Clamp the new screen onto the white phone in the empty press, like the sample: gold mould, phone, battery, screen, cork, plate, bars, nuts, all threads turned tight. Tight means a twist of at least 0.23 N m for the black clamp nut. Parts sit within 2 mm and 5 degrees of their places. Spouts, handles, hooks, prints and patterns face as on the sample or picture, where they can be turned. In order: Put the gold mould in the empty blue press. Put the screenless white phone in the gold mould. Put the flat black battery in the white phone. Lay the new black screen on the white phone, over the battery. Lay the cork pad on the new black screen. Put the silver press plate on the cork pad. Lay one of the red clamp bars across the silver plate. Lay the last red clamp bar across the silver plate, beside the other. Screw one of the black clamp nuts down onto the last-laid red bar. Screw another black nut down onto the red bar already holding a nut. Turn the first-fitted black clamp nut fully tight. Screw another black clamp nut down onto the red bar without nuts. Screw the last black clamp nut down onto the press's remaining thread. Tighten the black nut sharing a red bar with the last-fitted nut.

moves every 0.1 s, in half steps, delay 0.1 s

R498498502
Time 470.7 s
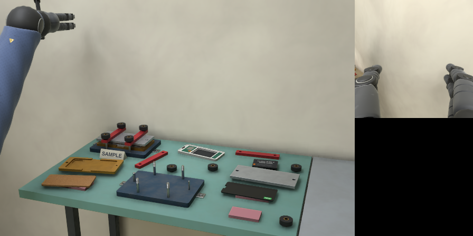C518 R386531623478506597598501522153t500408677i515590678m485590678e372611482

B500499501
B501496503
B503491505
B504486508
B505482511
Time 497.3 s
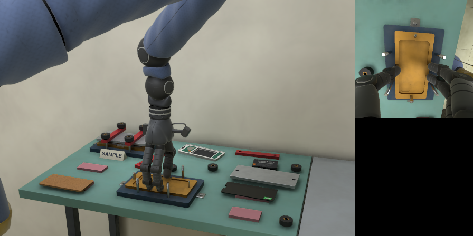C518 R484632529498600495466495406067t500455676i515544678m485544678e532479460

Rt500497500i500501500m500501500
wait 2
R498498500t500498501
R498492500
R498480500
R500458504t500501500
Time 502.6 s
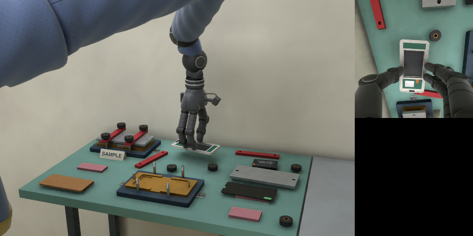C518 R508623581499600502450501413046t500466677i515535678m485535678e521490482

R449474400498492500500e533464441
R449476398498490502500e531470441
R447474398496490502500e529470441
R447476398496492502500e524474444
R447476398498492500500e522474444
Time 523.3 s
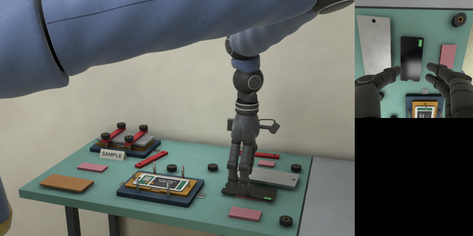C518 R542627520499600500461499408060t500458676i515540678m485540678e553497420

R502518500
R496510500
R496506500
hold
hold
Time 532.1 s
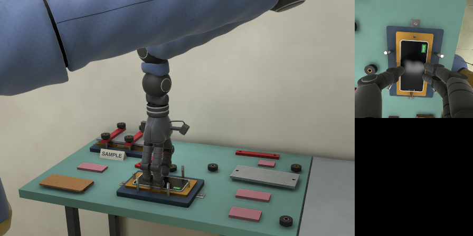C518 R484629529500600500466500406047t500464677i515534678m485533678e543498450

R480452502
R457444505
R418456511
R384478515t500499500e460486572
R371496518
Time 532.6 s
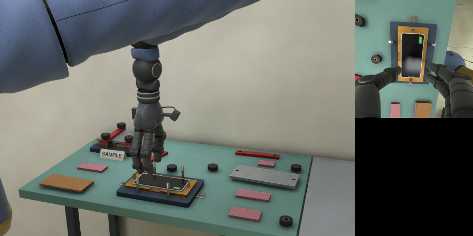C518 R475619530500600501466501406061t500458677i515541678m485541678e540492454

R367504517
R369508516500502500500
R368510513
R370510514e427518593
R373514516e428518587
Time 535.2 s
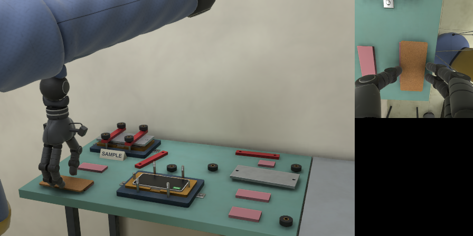C518 R414633537500600500465500406055t500461677i515538678m485538678e505504500

Rt500505500i500495500m500495500
Rt500505500i500495500m500495500
Rt500506500i500495500m500495500
Rt500501500i500495500m500495500
Rt500502500i500499500m500499500
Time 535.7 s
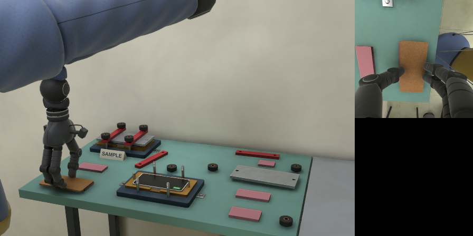C518 R414633537500600500465500406043t500466677i515532678m485532678e505505501

Rt500505498i500497499m500497499
Rt500509498i500495499m500495499
Rt500510497i500494498m500494498
R498500500t500509498
R498490500t500508498i500495499m500495499
R500474500t500507498
R514452498m500496499
R533438494t500506499i500496499
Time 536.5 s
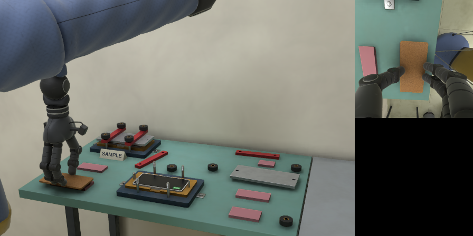C518 R414630537500600500465500406043t500467677i515532678m485532678e506504500

R565442491
R592458488e571466423
R606474486t500505499e574474416
R610482484m500496499e570478413
R608486486
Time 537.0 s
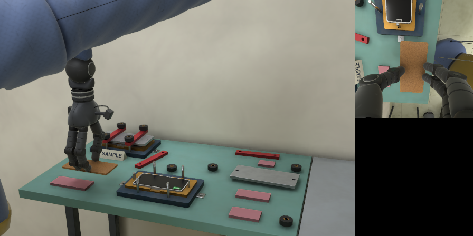C518 R436619534500600501465501406043t500467677i515532678m485532678e520494484

R606486488
R606486488
R608486486
R606490486e543492422
R600496487498498498500e536494432
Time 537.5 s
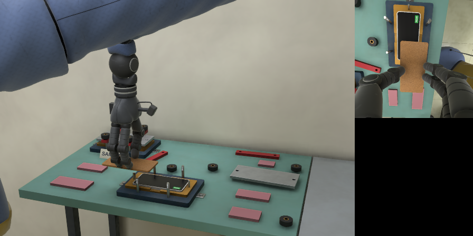C518 R465616530500600500465500406043t500467677i515532678m485532678e535490461

R584508489e530506445
R563522491e522516462
R539530496
R516534500
R502530500
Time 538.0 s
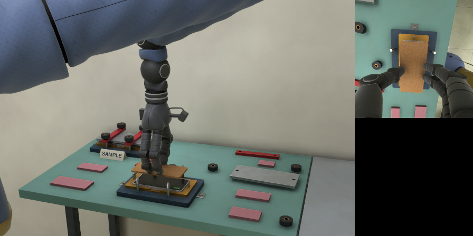C518 R484621528500600499466500406043t500467677i515532678m485532678e542492449

R498522500
R498516500
R498510500
R498504500
R496500500
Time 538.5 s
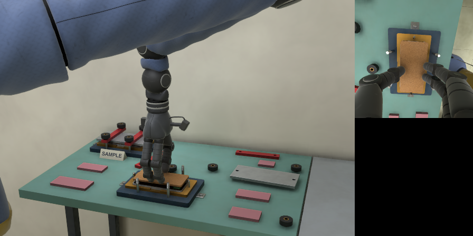C518 R484626528501600500466500406043t500467677i515532678m485532678e543496450

R496500500
hold
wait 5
R498500500
R500502502
R500504502
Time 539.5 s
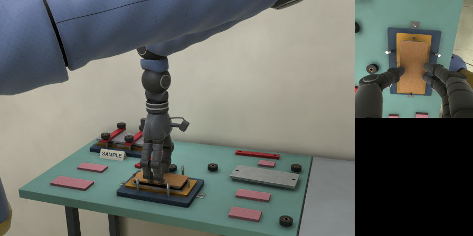C518 R484627528501600500466500406043t500467677i515532678m485532678e543497450

R498504502
R496504500
hold
hold
hold
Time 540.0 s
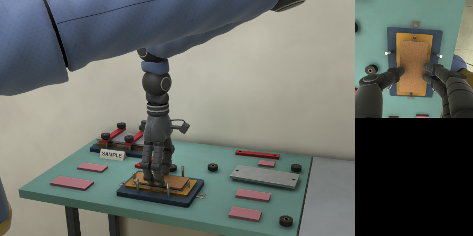C518 R484628528501600500466500406043t500467677i515532678m485532678e543498450

R498498502
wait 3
Rt500503499i500498499m500498499
Rt500495500i500505500m500505500
Rt500487500i500513500m500513500
Rt500484500i500515500m500515500
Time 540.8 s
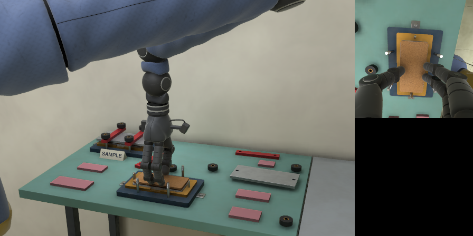C518 R484629529501600500466500406044t500466677i515533678m485533678e543498450

Ri500511500m500511500
hold
hold
hold
R498496500
hold
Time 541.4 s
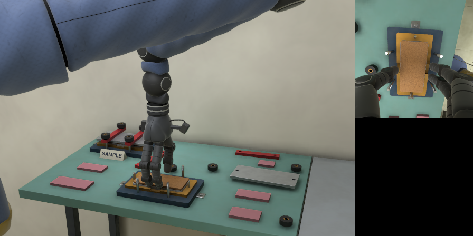C518 R484629529501600500466500406074t500451677i515548678m485548678e543498450

R496490500
R496480500
R506462503
R526446505e505466472
R553450510500502500500e508466463
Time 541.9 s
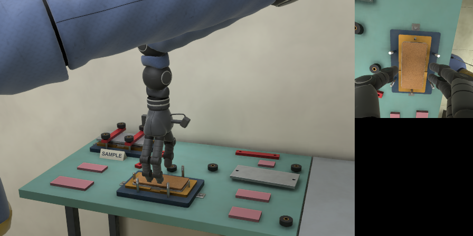C518 R485623529501600500466500406075t500451677i515548678m485548678e543495449

R583470513e513482459
R601492517500502500500e516502462
R606504520500504500500e516510468
R608510520e513512475
R607512518500502498500e510514483
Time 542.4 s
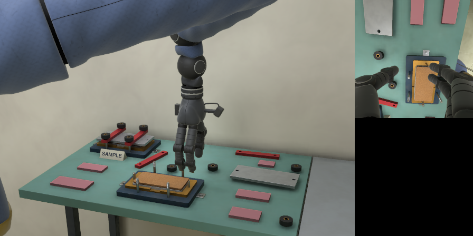C518 R510619533500600500463500407075t500451677i515548678m485548678e546491440

R607510518500502498500e510516485
R604510520502504498500e507516491
R607510518e504516498
R609512518e501516506
R599514517500502498500
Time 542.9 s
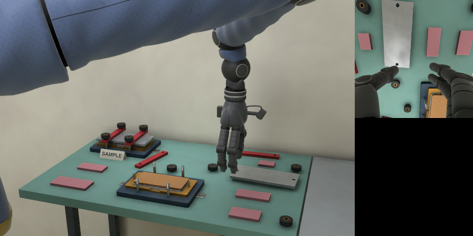C518 R539622538499600500461500408075t500451677i515548678m485548678e548494437

R587516516
R565516513
R543518509502502496500
R526518505
R514516502500502498500
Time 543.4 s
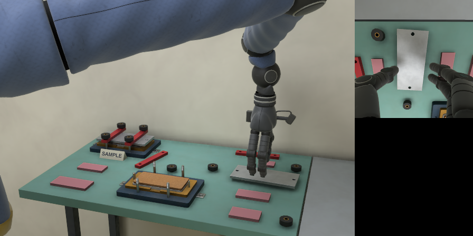C518 R557627541499600500460500408075t500451677i515548678m485548678e548499440

R504510502
R500506502
hold
hold
hold
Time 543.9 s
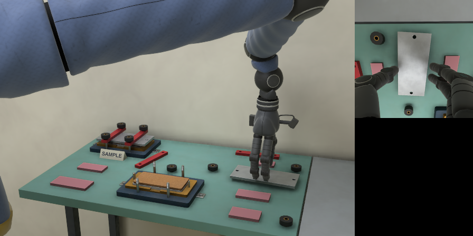C518 R560630541500600500459500409075t500451677i515548678m485548678e548501441

hold
R498498500
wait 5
R496494500
hold
hold
hold
R498504502t500504500i500496500m500496500
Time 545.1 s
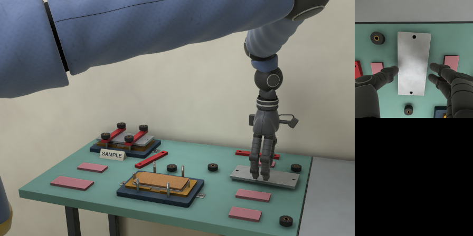C518 R560630541500600500459500409075t500451677i515548678m485548678e548501441

R498508502502498500500t500505500i500495500m500495500
R498510502t500505500i500495500m500495500
R498506500t500505500i500495500m500495500
R496502500t500505500i500495500m500495500
Rt500505500i500495500m500495500
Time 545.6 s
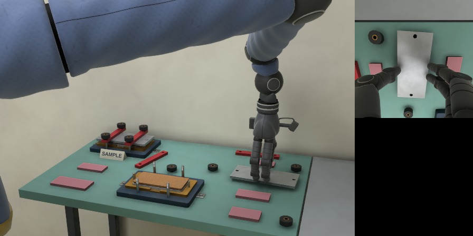C518 R560633542500600501460501408062t500457677i515542678m485542678e548502441

Rt500505500i500495500m500495500
Rt500501500i500495500m500495500
Ri500495500m500499500
Rt500505499i500497499m500497499
Rt500515497i500490498m500490498
Rt500524494i500483496m500483496
Rt500528492i500480495m500480495
hold
R498496500
R498486500
R496472500
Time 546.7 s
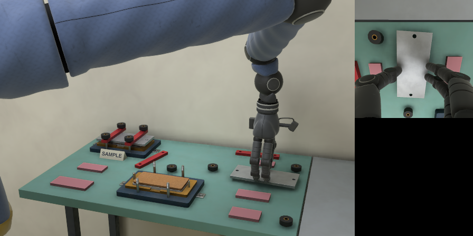C518 R559632542500600501460501408057t500459677i515538678m485538678e548502441

R492444501
R480424498e495458491
R443426490e495456487
R403442483500498500500e498466484
R379466481e499482488
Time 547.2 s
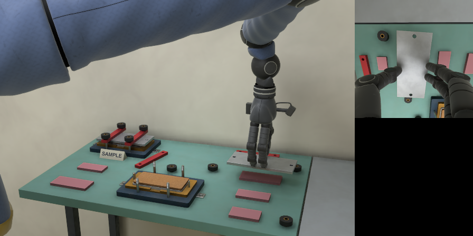C518 R555620541500600501460501408057t500459677i515538678m485538678e547494437

R373482480498496502500e498492500
R370492477e497498506
R367492479500496502500e497498508
R370492477500496500500e494498515
R372492478e491500523
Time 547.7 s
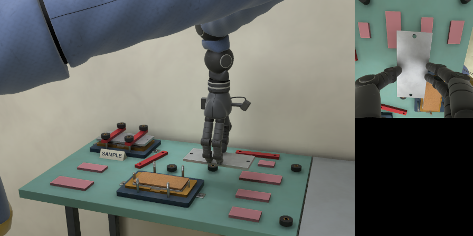C518 R522615535500600501463501407057t500459677i515538678m485538678e547489436

R377494480498498502500e491504529
R385498483498498502500e488504535
R407504486e490506531
R427512488500498502500e493514525
R449518492500498502500e496520522
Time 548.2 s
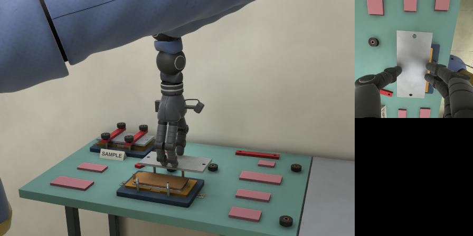C518 R492615530501600501465501407057t500459677i515538678m485538678e544489443

R462522494e498518516
R478520498e501520510
R486516498e501518506
R494512499500498500500
R496508500
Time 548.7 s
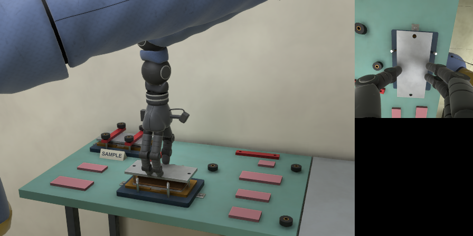C518 R484621528500600501465501406057t500459677i515538678m485538678e543493448

R498504500
hold
hold
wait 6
R498498500
R498498498
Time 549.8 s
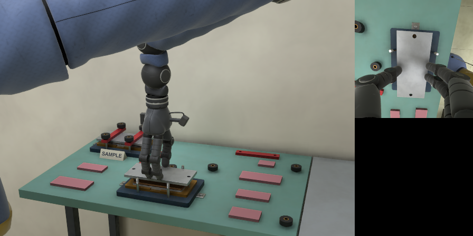C518 R484623528500600501466501406057t500459677i515538678m485538678e543494448

R498500498
R498500500
R496502500
R496502500
R496502500
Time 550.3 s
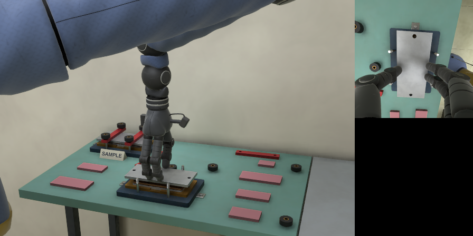C518 R484624528500600501466501406057t500459677i515538678m485538678e543495448

R498504500
R498506500
R498504500
hold
R498498502
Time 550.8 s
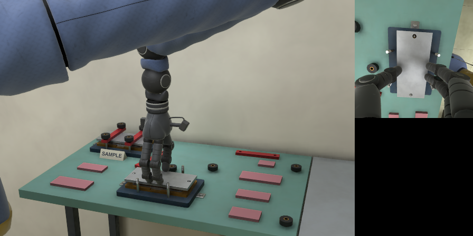C518 R484627528500600501466501406057t500459677i515538678m485538678e543497449

hold
hold
R498496500
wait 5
R496498500t500525493i500482496m500482496
Rt500514497i500490498m500490498
Rt500503499i500500499m500500499
Rt500498500i500503500m500503500
Ri500503500m500503500
Rt500497500i500503500m500503500
Rt500499500
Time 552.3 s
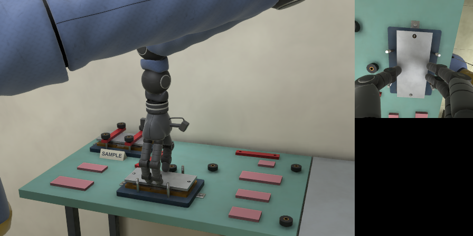C518 R484627528500600501466501406062t500457677i515541678m485541678e543497449

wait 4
Ri500499500
Rm500499500
hold
hold
R498486500t500509500i500492500m500492500
R500472502t500512500i500488500m500488500
R513452511t500513500i500488500m500488500
R528444523t500513500i500488500m500488500
R557458545504500498500t500513500i500488500m500488500
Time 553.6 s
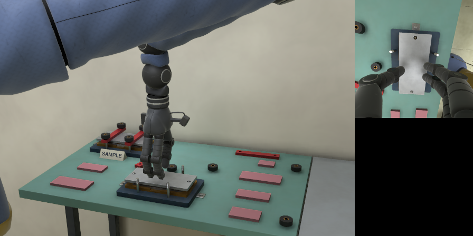C518 R485622529500600501466501406041t500468677i515531678m485531678e543494448

R583482564t500512500i500488500m500488500e501494494
R598502573506500499500t500506500i500495500m500495500e500506504
R598510577506498497500t500504500i500495500m500495500e499514512
R600514576507498495500t500504498i500498499m500498499e498520516
R600512576507500495500t500509497i500493498m500493498e496522522
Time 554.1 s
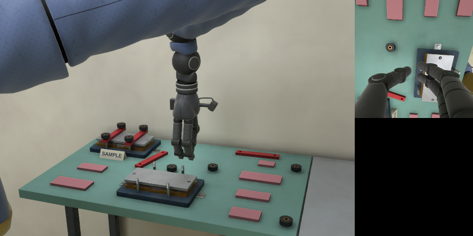C518 R507618545501600504467504406013t500483677i515518678m485518678e543492447

R600512576508500497500t500502499i500498499m500498499e495524524
R598512573506500497500t500505498i500496499m500496499e490522531
R600514574507500495500t500496502i500501501m500501501
R600514576509498495500
R600514576509498495500m500501501
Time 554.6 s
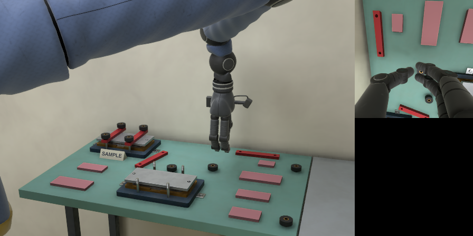C518 R534621565502600509467509406002t500489675i515513677m485513677e540497455

R595514571507500495500
R578516561507500495500t500499500
R561518547
R543520533504500496500
R526520523
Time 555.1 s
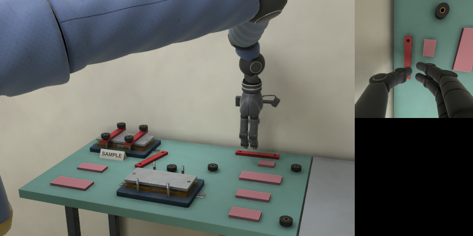C518 R557626582504599513468514406008t500484677i515514678m485514678e535505467

R515518512
R506514505502500498500
R500506504
R498502502502500498500
hold
